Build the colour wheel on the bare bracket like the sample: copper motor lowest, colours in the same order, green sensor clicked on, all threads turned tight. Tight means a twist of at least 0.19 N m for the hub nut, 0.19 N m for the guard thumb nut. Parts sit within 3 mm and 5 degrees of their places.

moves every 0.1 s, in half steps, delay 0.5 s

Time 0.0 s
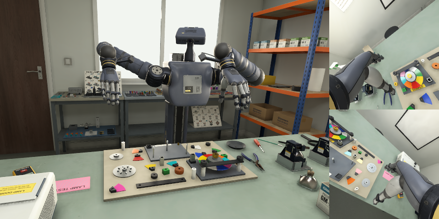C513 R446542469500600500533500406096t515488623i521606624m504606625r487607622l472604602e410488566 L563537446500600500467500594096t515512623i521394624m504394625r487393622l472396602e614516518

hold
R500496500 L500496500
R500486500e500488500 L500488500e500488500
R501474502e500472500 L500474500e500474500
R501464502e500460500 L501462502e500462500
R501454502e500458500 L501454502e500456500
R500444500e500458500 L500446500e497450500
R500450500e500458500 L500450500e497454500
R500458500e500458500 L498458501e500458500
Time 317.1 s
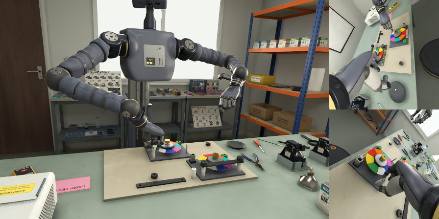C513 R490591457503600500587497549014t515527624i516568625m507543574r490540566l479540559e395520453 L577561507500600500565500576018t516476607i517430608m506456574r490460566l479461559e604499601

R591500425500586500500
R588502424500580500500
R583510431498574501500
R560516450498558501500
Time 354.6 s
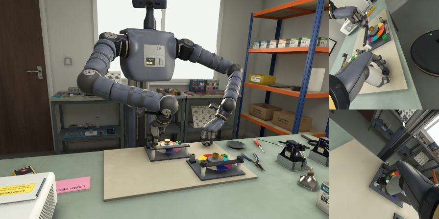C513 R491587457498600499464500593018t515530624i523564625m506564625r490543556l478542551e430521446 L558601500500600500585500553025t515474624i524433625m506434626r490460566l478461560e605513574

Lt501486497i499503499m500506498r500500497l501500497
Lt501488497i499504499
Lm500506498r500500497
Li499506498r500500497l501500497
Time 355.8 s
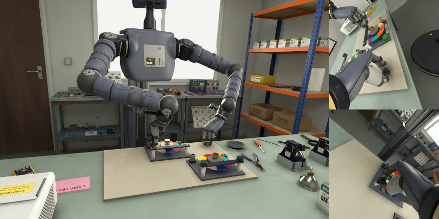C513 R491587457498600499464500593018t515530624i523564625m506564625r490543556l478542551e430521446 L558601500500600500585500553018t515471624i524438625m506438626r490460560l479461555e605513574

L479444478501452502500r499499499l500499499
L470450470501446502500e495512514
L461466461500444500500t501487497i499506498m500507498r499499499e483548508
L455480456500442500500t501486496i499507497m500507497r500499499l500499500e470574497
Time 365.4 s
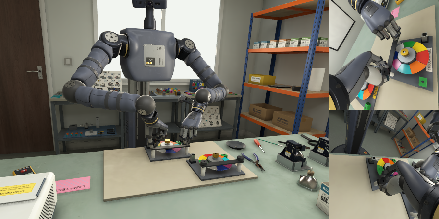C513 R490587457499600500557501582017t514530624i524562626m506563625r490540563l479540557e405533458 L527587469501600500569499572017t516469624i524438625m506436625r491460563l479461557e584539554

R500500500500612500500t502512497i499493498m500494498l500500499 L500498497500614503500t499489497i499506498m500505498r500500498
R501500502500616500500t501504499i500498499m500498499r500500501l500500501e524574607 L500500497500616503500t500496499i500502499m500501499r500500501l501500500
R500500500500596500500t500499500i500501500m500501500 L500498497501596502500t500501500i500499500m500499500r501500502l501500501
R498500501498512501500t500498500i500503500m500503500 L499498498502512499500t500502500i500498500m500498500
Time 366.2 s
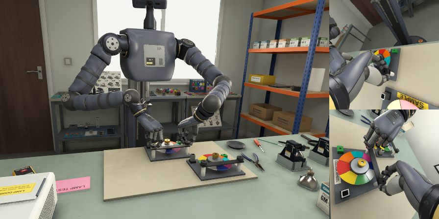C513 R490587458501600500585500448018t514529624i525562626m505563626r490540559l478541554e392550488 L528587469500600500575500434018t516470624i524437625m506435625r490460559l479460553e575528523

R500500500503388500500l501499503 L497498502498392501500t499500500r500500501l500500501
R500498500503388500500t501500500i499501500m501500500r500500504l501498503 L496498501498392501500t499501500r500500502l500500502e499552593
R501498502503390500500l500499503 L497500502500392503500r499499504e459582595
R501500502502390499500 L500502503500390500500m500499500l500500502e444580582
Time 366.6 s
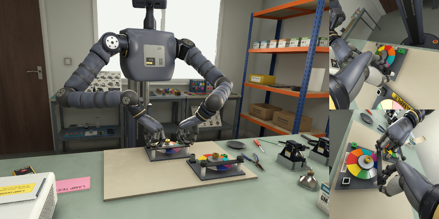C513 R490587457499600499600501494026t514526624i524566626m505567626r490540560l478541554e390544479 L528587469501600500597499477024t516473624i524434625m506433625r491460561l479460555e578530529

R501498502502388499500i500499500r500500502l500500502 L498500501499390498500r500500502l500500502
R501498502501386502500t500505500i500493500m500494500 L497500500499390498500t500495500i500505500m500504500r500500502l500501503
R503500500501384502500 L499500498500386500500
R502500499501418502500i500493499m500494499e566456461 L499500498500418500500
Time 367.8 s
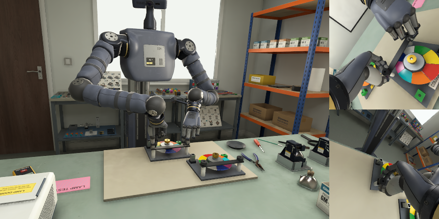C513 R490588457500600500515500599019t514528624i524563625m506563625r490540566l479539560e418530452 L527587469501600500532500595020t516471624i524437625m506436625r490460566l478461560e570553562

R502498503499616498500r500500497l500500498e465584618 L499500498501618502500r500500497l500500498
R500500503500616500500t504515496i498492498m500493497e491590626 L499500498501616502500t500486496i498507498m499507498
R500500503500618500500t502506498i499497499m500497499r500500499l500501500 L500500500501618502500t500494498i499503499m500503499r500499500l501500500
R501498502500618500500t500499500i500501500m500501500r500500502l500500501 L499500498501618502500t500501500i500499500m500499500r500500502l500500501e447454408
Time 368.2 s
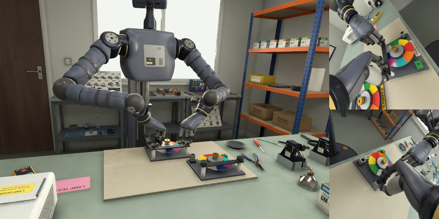C513 R490588457499600500589501546017t514530624i524562626m506562625r490540561l479540555e395532462 L528587469501600500595499530018t516469624i524437625m507436625r490460562l479460556e581539546

R498498501499584498500t500498500i501502500m500502500r500500502 L499500498501582502500t500502500i501498500m501498500e466458433
R498498501497536500500t500498500i500503500m500503500 L500500500502536499500t500502500i500497500m500496500l500500501
R498500501498510501500t501497500i500504500m500504500 Lm500497500
Li500499500
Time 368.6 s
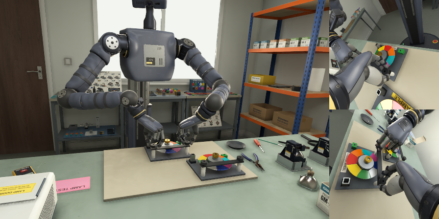C513 R490588457499600500597501474017t514530624i524562626m506562625r490540559l479540554e390545481 L528587469501600500590499457018t516469624i524437625m506436625r490460559l479460554e576534530

R500500500t501499500i500503500r500500501l501500501 Lt499501500i500499500r500500501l501500501
R500500500500496500500r500500502l500500502 L498498501501496502500r500500502l500500502
R500500500500458500500l500500503 L498498501498460501500t499501500
R500500500501412502500m500500499r500500502 L500500500500412500500t499501500i499499500r500500502l500500502
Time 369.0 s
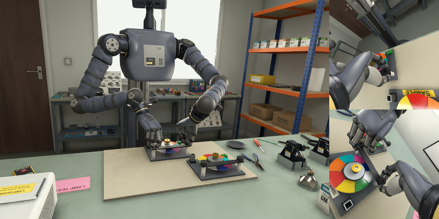C513 R490587457500600500573500432024t513527624i524565626m506565626r490540561l478540555e397557498 L528587469501600500560500420024t516472624i524434625m507433625r491460561l479460555e569526517

R499500498501390502500t501500500r500500502e462426391 L501502502500388500500r500500502l500500502
R499500498502386499500r500500502l500500502 L501500502500384500500
R500498500502386499500r500500502e516450414 L501498502498386501500r500500502
R499498498502386499500 L498500501498386501500l500500501
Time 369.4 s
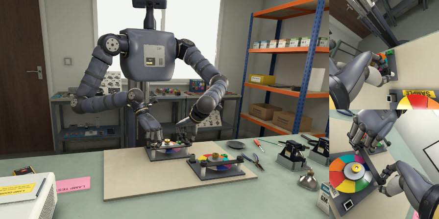C513 R490587458500600500576500435027t514525624i524568626m506568626r491540562l479540556e397556497 L528587469500600500564500423025t516473624i524433625m507432625r491460562l479460556e569526517

R499498498503386498500r500501501 L497500502498388501500e510542594
R502498499503388498500l501499500 L498498501498390501500e476562592
R503498500502388499500 L498500501500390500500
R503498500500390500500 L498500501499390498500e445562560
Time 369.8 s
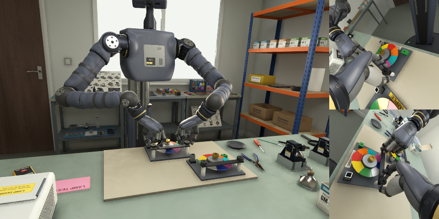C513 R490588457498600499598502520027t515525624i524568626m506567625r491540565l478540559e392541473 L528587469501600500600499503026t515474624i523432625m507432625r491460565l479461559e581535538

R500498500501390502500t500505500i500493499m501496500 L497498500499388498500t500496500i500504500m500504500
R500498500501384502500 L497498500499384498500
R502498499501410502500m500496500e570456460 L499498498499410498500m500501500
R501500502501500502500t500499500i500498500e500462473 L500500500499498498500t500501500i500504500m500498500
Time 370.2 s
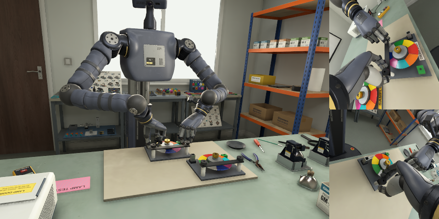C513 R490588457500600499550500586027t515525624i524568626m506567625r491540565l479539559e407537460 L527588469500600501565499576026t515474624i523432625m507432625r491460566l478461559e579545557

R500500500500580500500t500506498e434494504 L500502500499580498500i500504500
R498500501500612500500t501512496i499494498m500496498r499500497l500501498 L503502500499612498500t500501500i500499500m500501500
R498500501500616500500t502519495i498493498m500493497 L503500500500616500500t500493498i500501499m500504499r499499499e579434456
R498500501500614500500t502516496m500492497l501500497 L503498500500614500500t501486497i499504499m499507498r500500497l500500497
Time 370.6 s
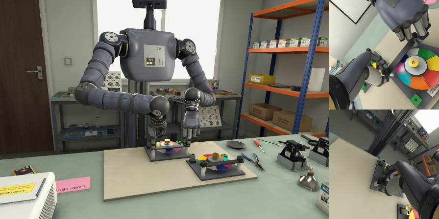C513 R490587457500600500481500598021t515528625i524563625m507564625r491540566l479539559e422535455 L527587469499600500499500600021t515471624i523435625m507434625r491460566l478461559e566556563

R500498500500612500500i499493498r500500497l501500498e410508547 L502498499501612502500t501483495i499507498m499508497l501500497
R500500500499612498500l501501498 L503498498501612502500i499507498r500500497e502464419
R501500502499612498500r500500497l500500498e437542579 L500496497500614503500t500485495i499508497r500500497l501499498
R501500502499610498500r500500497l500500498e459568603 L500496497500614503500m500507498l501500498
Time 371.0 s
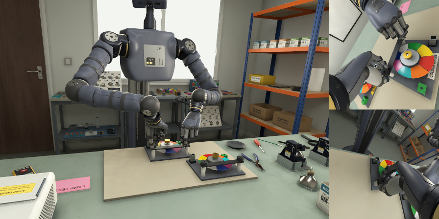C513 R490588457499600500534501594018t514530624i524562625m506564625r490540564l479539558e414531454 L527588469501600500550499587022t515472624i524437625m507433625r491460566l478461559e575550560

R501500502499610498500l500500498e482568603 L499496496500614503500t500486496r500500498l500500498
R501500502499612498500t501507498i499497499m500496498r500501500l500501500 L498498497500616500500t500493498i499503499m500503499l500500499
R500500500500616500500t501500500i500501500m500501500r500500502l500500501 L498498497500618500500t499500500i500499500m500499500r500500501l500500501
R500498500500560500500t500498500i500502500m500502500 L498496497501558502500t500501500i500498500m500498500e479464448
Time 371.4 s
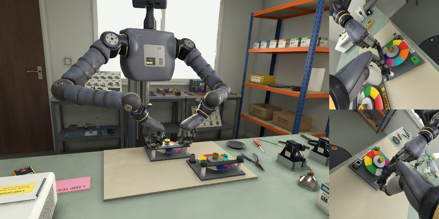C513 R490588457499600500596501528017t515530624i524562625m507564625r490540561l479540555e392536468 L528588469501600500599499511017t516469624i523438625m506436624r490460562l479460556e580538541

R500500500498464501500t500497500i500503500m500503500 L497496500501464502500t499502500i500498500m500497500
R500502500498402501500t500497500i500503500m500502500e469434408 L498498501500406500500l500500501
R499500498500390500500 L501500502500390500500m500499500
R499500498500390500500i500502500l501500501e512448416 L501500502500390500500m500501500
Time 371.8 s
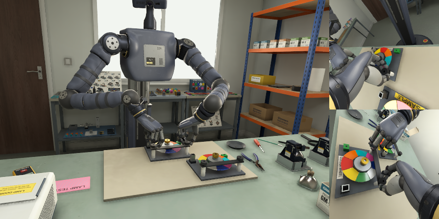C513 R490588458500600500590500457018t514530624i524562625m507564625r490541559l479540554e390547484 L528588469501600500581499441018t517469624i523437625m506436625r490460560l479460554e574532526

R499500498500390500500i500502500r500500502l501500502 L500500503498392501500e533534595
R500498500503388500500r500501503l500500502 L498500501498392501500
R501498502503388500500r500501503 L497500502498392501500e488556591
R501498502503388500500i499500500r500500502l500500502 L498498501498390501500i500499500r500500501e463566585
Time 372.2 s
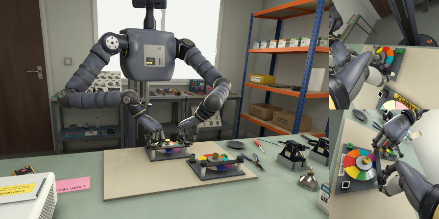C513 R490588457500600500600500494025t514527624i524566625m507568625r490540561l478540555e389542477 L528587469501600500597499477023t516472624i523435625m506433625r491460562l479460556e578532532

R501498502503388500500r500500502 L498500501500390500500
R500498500502388499500t501502500i500498500m500497500r500499502l501499502 L497498500499390498500t499499500i500501500m500501500r500500504l500501503e434560549
R501500502500386500500t501505500i500495500m500495500 L497500500499388498500t499496500i500503500m500504500
R503500500501388502500m500495500e592462459 L499500498499388498500m500499500
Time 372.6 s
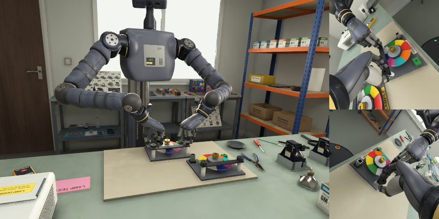C513 R490588457499600499580501560026t514526624i524567625m507568625r490541563l479540557e396537466 L528587469501600500589499546023t516472624i523435625m506434625r491460562l479460556e583537546

R502498499501460502500t500501500i500495500e534458465 L500500500500460497500t500501500i500504500
R499498498501554502500t499499500i500495500m500501500 L500502500500554497500i500504500
R498500501501604502500t500505498i499497499m500496498 L503502500500604497500t500499500i500499500m500501500
R500500500500614500500t501512497i499495498m499493497r500500498l500501498 L503502500502616499500t500491498i500501499m500504499r499499499l500500499
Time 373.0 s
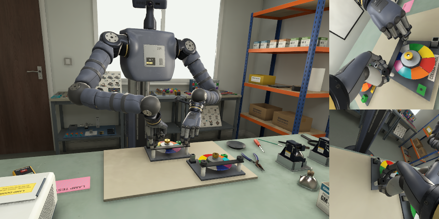C513 R490588457501600499510501600024t515527624i524567625m507566625r490540566l479539559e415535456 L527587469499600500527500596023t516472624i523435625m506434625r491460564l479461558e573551561

R500498500500614500500t502517495i498494497m499491496r500500497l501500497 L503500500501614502500t501485496i499505498m500507498r500500497l501500497e564436445
R500498500499612498500t501512497i499495498m499493498 L504500499501612502500t501483495i499507498m500507498
R500498500500610497500r500500497l501500497e415506546 L503498498501612502500m500506498r500500497l501499497
R501498502500610497500r500500497e431536571 L502498496500614503500i499507498r500500497l501499497
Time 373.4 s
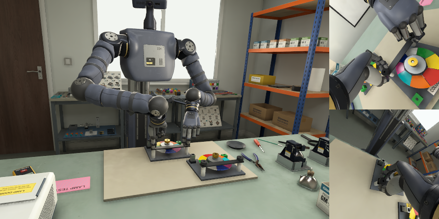C513 R490588457500600499505501600021t515528625i524562626m507565626r490540566l479539559e421530451 L527587469500600500522500597022t516472624i524437625m506433625r491460566l478461559e567555563

R503498500500612497500l500500498e457572607 L499498496500616503500t498486496m500507498
R501498502500614500500t501512496i499494498m500493497r500500497l500500498e480582617 L499498496500618500500r500500497l500500498
R500498500500616500500t500508498i499497499m500496498r500500499l500500499 L498498497500618500500t499491498i499504499m500504499r500500499l500500499
R502498499500618500500t500501500i500499500m500499500r500500501l500500501e533578615 L498498497501620502500t500498500i500501500m500501500r500500501l500500501
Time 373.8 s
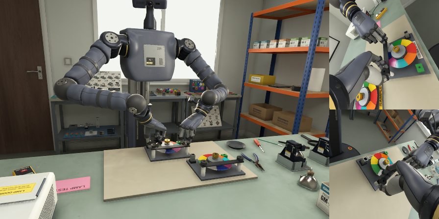C513 R490588457499600500584501554018t515530624i524562625m506564626r490540563l480539556e396532461 L528588469501600501592499540016t517468624i524438625m506435625r490460563l479461556e582540548

R500498500498602501500t500499500i500501500m500501500 L498498497501604502500t500501500i500499500m500498500
R499498498498558501500t500498500i500503500m500503500 L499498498501558502500t500502500i500497500m500497500
Rt501497500i500503500m500503500
Rm500502500 L497500500502504499500
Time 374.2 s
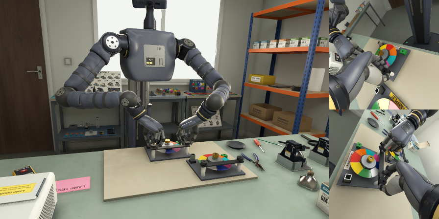C513 R490588458500600500599500484017t515531624i524562625m506564626r491540560l479539554e390544478 L528588469501600500594499467016t518468624i524438625m506436625r491460560l479460554e578534533

Lm500501500
R500500503500500500500i500501500m500501500r500500502l500500501 L498500501500502500500t499500499m500501500
R500500503500498500500t500499500l500500502 L501498502500498500500
R501502502500460500500i499501500r499501503l500500503 L501500502500460500500t498500499e525508524
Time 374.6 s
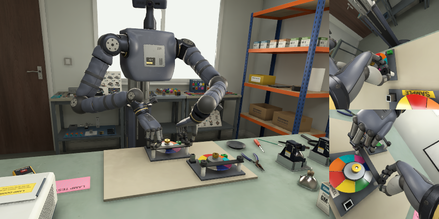C513 R490587457500600500573500432022t515528624i524565625m506566626r491540561l479539555e397556498 L528588469500600500561500421021t519470624i524435625m506434625r491460561l479460555e568528518

R501502502501412502500r500500502 L498500501500412500500
R499500498501390502500i500501500r500500502 L500500500500390500500
R499498498502388499500i500501500r500500502l500500502e487430398 L501500502500388500500
R499498498502388499500 L501500502498388501500
